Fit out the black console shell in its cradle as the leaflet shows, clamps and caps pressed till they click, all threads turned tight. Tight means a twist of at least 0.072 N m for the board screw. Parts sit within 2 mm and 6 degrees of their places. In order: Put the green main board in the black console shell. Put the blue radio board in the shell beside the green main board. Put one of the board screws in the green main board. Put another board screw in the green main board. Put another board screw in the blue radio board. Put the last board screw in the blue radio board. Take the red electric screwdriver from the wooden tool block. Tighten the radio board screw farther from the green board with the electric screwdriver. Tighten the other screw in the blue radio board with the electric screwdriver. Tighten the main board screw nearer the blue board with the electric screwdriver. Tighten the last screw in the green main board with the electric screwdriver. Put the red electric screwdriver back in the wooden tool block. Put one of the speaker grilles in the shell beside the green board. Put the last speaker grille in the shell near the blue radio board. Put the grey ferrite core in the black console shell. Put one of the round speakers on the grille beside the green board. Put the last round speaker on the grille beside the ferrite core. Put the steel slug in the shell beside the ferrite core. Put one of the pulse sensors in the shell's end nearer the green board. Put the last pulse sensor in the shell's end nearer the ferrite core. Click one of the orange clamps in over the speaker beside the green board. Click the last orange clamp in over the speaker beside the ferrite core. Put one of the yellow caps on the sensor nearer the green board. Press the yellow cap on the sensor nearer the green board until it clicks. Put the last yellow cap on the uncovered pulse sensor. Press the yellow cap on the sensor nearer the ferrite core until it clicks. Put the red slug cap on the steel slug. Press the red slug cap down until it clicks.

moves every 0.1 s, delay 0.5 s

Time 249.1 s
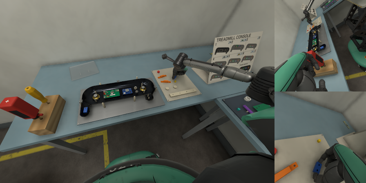C552 R578628389500600500565500576016t515525624i515568626m506544574r490541566l479539559e604553300 L373576279500600500413500451015t517475607i517432608m506457574r490459566l479461559e383517195 E485547

Ri501490498m500500497r500500497l501501497
R499499500m500500497r500500497
R500497500m500500497r500500497l500500498
R500494500m500500497r500500497l500500498
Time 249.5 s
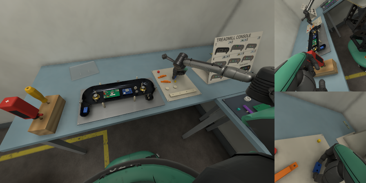C552 R578628389500600500565500576014t515526624i515567625m506544573r490541565l478539558e604553300 L373576278500600500413500451015t517475607i517432608m506457574r490459566l479461559e383517195 E485547

R500489500
R500478500i501491498m500500497r500501497l500501498
R499466499
R491460492500496500500m500500497l500501498e511483494
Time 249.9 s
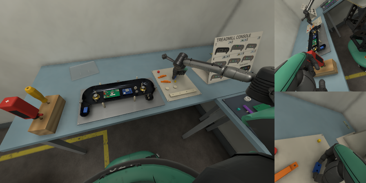C552 R578628389500600499565500576014t515526625i515566626m506544569r490541561l479540555e604553300 L373576278500600500413500451015t517475607i517432608m506457574r490459566l479461559e383517195 E485547

R481461483499490500500m500501498r499501498
R473474474499486500500
R466490468499483500500
R463498466500481500500
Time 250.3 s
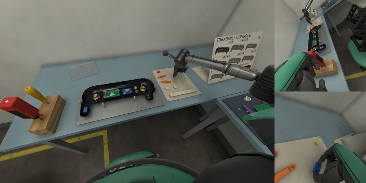C552 R578621389500600500565500576014t515526625i515566626m507544566r490541558l479540552e605552299 L373576278500600500413500451015t517475607i517432608m506457574r490459566l479461559e383517195 E485547

R462500466500481500500
R462501465499481501500
R463501465499481501500
R463500466499481500500
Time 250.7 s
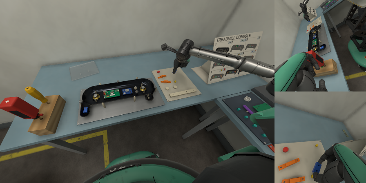C552 R568607380500600499552500586014t515526625i515566626m507545563r490542556l478541551e611546296 L373576279500600500413500451015t517475607i517432608m506457574r490459566l479461559e383517195 E485547

R463500466499481500500e499500501
R463500466499481500500e498499503
R463501466499481500500e497501504
R464504467499482501500
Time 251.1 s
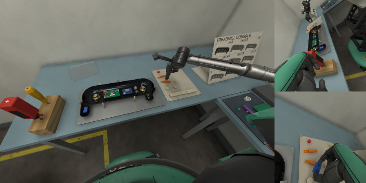C552 R550607364500600500522500598014t515526625i515566626m507545563r490542556l478541551e614546292 L373576279500600500413500451015t517475607i517432608m506457574r490459566l479461559e383517195 E485547

R467509470500484501500
R480518481500490500500
R492522493499496500500
R499515499
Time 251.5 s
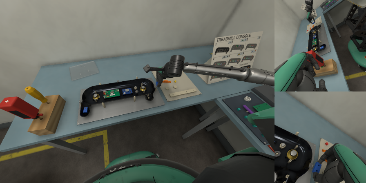C552 R536607351501600499497501600014t515526625i515566626m507545563r490542556l478541551e614546292 L373576278500600500413500451015t517475607i517432608m506457574r490459566l479461559e383517195 E485547

hold
hold
hold
R500501501498499500500
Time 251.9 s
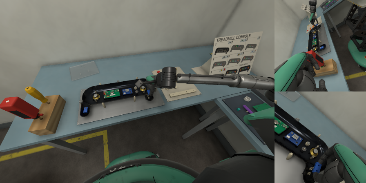C551 R524613341501600499478501597014t515526625i515566626m507545563r490542556l478541551e611549295 L373576279500600500413500451015t517475607i517432608m506457574r490459566l479461559e383517195 E485547

R501502501496499500500
R501502501497500500500
R501503501498500500500
R500505500
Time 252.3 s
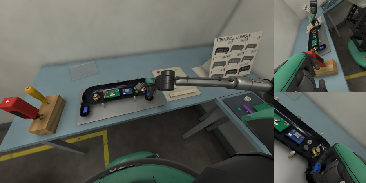C552 R524616340501600499477502597014t515526625i515566626m507545563r490542556l478541551e611550295 L373576279500600500413500451015t517475607i517432608m506457574r490459566l479461559e383517195 E485547

R500506500
R500506500
R500506500
R500506500
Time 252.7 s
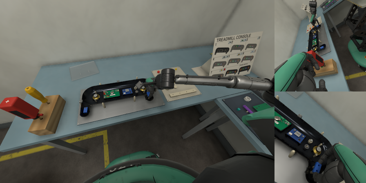C552 R524617341501600495477506597014t515526625i515566626m507545563r490542556l478541551e610550295 L373576279500600500413500451015t517475607i517432608m506457574r490459566l479461559e383517195 E485547

R500505500
hold
hold
hold
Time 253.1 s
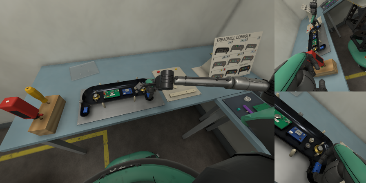C552 R524620341501600494477506597014t515526625i515566626m507545563r490542556l478541551e610551295 L373576279500600500413500451015t517475607i517432608m506457574r490459566l479461559e383517195 E485547

Rt501505499i501495499
Rt500499500i500499500
Ri500501500
Rt500499500i500502500
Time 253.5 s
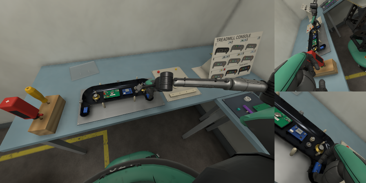C552 R524621341501600494477506597014t515526625i515566626m507545563r490542556l478541551e610552295 L373576279500600500413500451015t517475607i517432608m506457574r490459566l479461559e383517195 E485547

Rt500499500i500503500
Rt500497500i500503500
Rt500497500i500503500
Rt500498500m500499504r500499502l500499502
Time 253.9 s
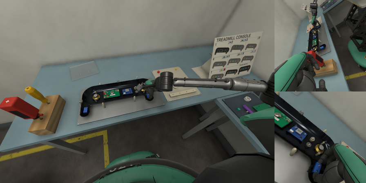C552 R524621341501600494477506597016t515525625i515567626m507545563r490542556l478541551e610552295 L373576279500600500413500451015t517475607i517432608m506457574r490459566l479461559e383517195 E485547

Rt500500499m500500506r500498506l500498505
Rt500501500m500500506l500499504
R500499500m500500506
R500498500i500499499m500499504r500500502l501500502
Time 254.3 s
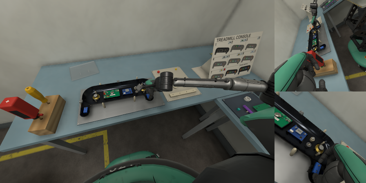C552 R524621341501600494477506597020t515522625i515570626m507545563r490542556l478541551e610552295 L373576279500600500413500451015t517475607i517432608m506457574r490459566l479461559e383517195 E485547

R500496500m500499504r500500502
R500494500
R501486500r500500502l500500502
R501475501r500500502
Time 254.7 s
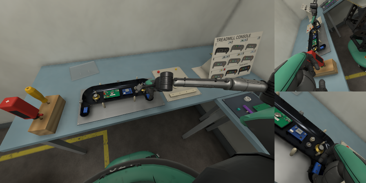C552 R524621341501600494477506597021t515522624i515572626m507544569r490540561l478540555e610552295 L373576279500600500413500451015t517475607i517432608m506457574r490459566l479461559e383517195 E485547

R506472509500499499500r500500502l500500502
R515477523501498500500
R522485536501497501500r500500501l501500501e508487494
R525493541501496500500e506490496
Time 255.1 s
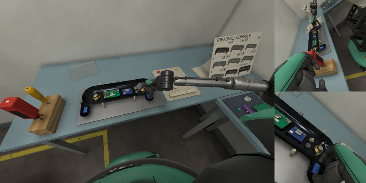C552 R524619341501600494477506597019t515523625i515571625m507543574r490540563l479539557e610551295 L373576279500600500413500451015t517475607i517432608m506457574r490459566l479461559e383517195 E485547

R525498543502496500500e503495498
R525500543502496501500
R526500542502496501500
R526499542502496501500
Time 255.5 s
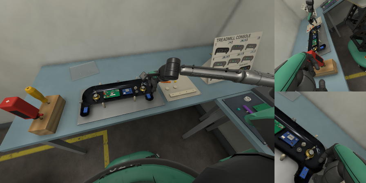C551 R529608348501600495475505597019t515523625i515571625m507543574r490540566l478539559e613547294 L373576279500600500413500451015t517475607i517432608m506457574r490459566l479461559e383517195 E485547

R526499542502496501500
R526500543502496500500
R523508538502497500500
R517522530502498501500
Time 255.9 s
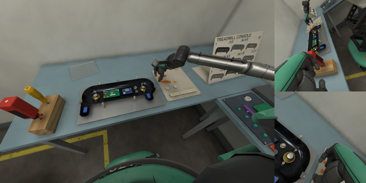C552 R540607366501600497469504595019t515523625i515571625m507543574r490540566l479539559e614544293 L373575278500600500413500451015t517475607i517432608m506457574r490459566l479461559e383517195 E485547

R511530519
R505528507501499500500
R501519500
R500509499
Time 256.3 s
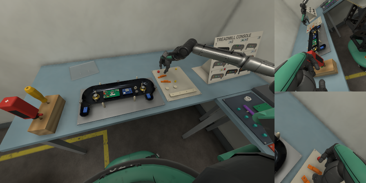C552 R551607385500600499463501593019t515523625i515571625m507543574r490540566l479539559e611545295 L373575278500600500413500451015t517475607i517432608m506457574r490459566l479461559e383517195 E485547

hold
hold
hold
Rt500506500i500497501
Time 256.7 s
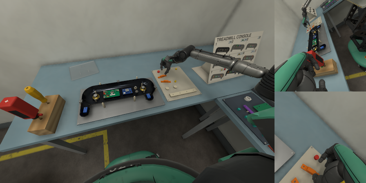C552 R555619391499600500461500592019t515523625i515571625m507543574r490540566l479539559e607549299 L373575278500600500413500451015t517475607i517432608m506457574r490459566l479461559e383517195 E485547

hold
Ri500496500
Rt500504499i500496499
R500505499t500501500i500497500
R500514499501501499500e498501501
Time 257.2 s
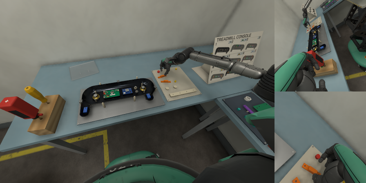C552 R555620391499600500461500592019t515523625i515571625m507543574r490540566l479539559e607550299 L373575278500600500413500451015t517475607i517432608m506457574r490459566l479461559e383517195 E485547

R500518499t500499500
R500515499
R500512499
hold
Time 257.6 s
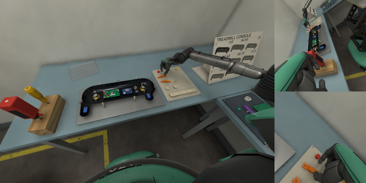C552 R555621391499600500461500592010t515530624i515566625m507543574r490540566l479539559e607550299 L373575278500600500413500451015t517475607i517432608m506457574r490459566l479461559e383517195 E485547

hold
hold
Rt500505500i501493500
hold
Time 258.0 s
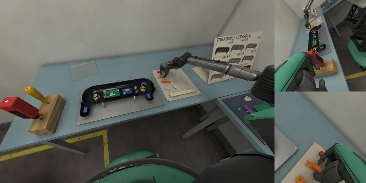C552 R555627391500600501462499592010t515529624i515565626m507543574r490540566l479539559e606551299 L373576278500600500413500451015t517475607i517432608m506457574r490459566l479461559e383517195 E485547

Ri501493499
Rt499504500i500493500
Rt500504500i500494500
Rt500503499i500496498
Rt501510496i502490495m500500498r500500498l500500498
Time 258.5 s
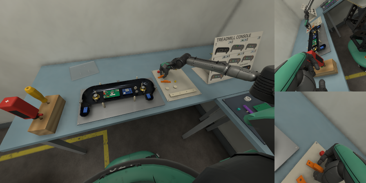C552 R555628391500600501462499592007t515531624i516562626m507543574r490540566l479539559e605552300 L373576278500600500413500451015t517475607i517432608m506457574r490459566l479461559e383517195 E485547

Rt502517493i503484492m500500497r500500497
Rt502518493i503484493m500500497l501500497
Rt502518494i503483493m500500497r500500497
R500499500m500500497r500500497l501501498
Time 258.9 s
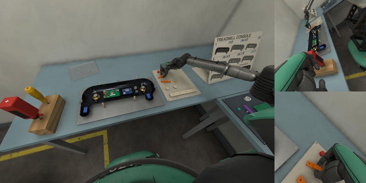C552 R555628391500600501462499592002t515533625i516557627m507543574r490540566l479539559e605552300 L373576278500600500413500451015t517475607i517432608m506457574r490459566l479461559e383517195 E485547

R500497500m500500497l500500498
R500494500m500500497r500500497l500500498
R500492500
R500485500m500500497r500501497l500501498
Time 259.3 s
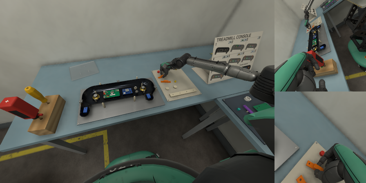C552 R555628391500600501462499592000t515535624i516556625m507543571r490540563l479539557e605552300 L373576278500600500413500451015t517475607i517432608m506457574r490459566l479461559e383517195 E485547

R500472500
R493462497500498500500m500500497r500501498l500501498
R482460492499494500500
R470469486499489499500
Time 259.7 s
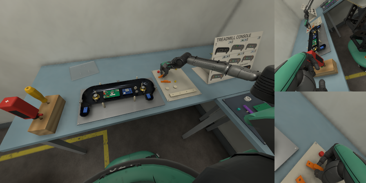C552 R555626391500600501462499592000t515535624i516556625m507544567r490540560l479540554e606551299 L373576278500600500413500451015t517475607i517432608m506457574r490459566l479461559e383517195 E485547

R459484482499485499500m500501499r500501499l500501499e495495506
R453495479499483499500e490500509
R451499478499482500500e488502510
R451500478499482500500r499501499e486502511
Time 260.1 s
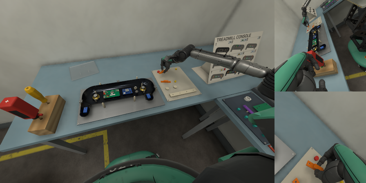C552 R553614390500600501460499591000t515535624i516556625m507544564r490541558l478541552e608548298 L373576278500600500413500451015t517475607i517432608m506457574r490459566l479461559e383517195 E485547

R451500478500482500500
R451500478500482500500
R451500478499482500500
R451500478499483500500
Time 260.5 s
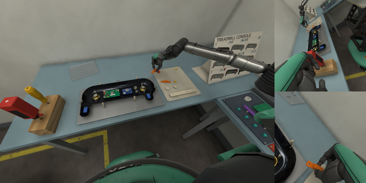C552 R535607382502600500440501580001t515535624i516556625m507545563r490542557l478542551e606546301 L373576278500600500413500451015t517475607i517432608m506457574r490459566l479461559e383517195 E485547

R451500478500483499500e473503515
R451499478500482499500e470501515
R452499478499482500500e468503513
R451500478499482500500e466505511
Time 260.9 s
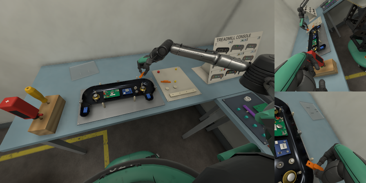C552 R513608373502600500421501561001t515535624i516556625m507545563r490542556l478542551e599548306 L373576279500600500413500451015t517475607i517432608m506457574r490459566l479461559e383517195 E485547

R451500478500483500500e462505511
R451500478500483500500e461504509
R452499478500482500500
R452499478500482500500
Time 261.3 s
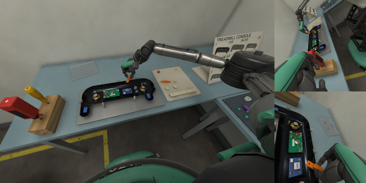C552 R492607363503600500407503537001t515535624i516556625m507545563r489542556l478542551e587550312 L373576278500600500413500451015t517475607i517432608m506457574r490459566l479461559e383517195 E485547

R451499478499483500500
R453504479499483500500
R457511480500484500500
R468517485500489500500
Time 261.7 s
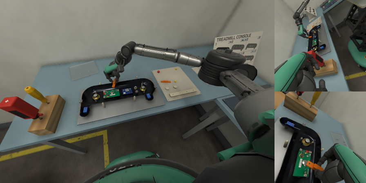C552 R468608352504600500400504508001t515535624i516556625m507545563r489542556l478542551e566552318 L373575278500600500413500451015t517475607i517432608m506457574r490459566l479461559e383517195 E485547

R485522493501495500500e480506493
R497519499
R501509500
hold
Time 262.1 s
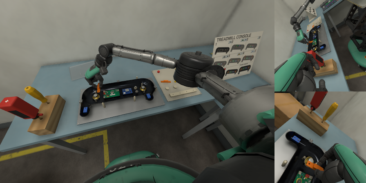C552 R447610343504600500402504482001t515535624i516556625m507545563r489542556l478542551e544555316 L373575278500600500413500451015t517475607i517432608m506457574r490459566l479461559e383517195 E485547

hold
hold
R501501500499502503500
R502503500499503506500
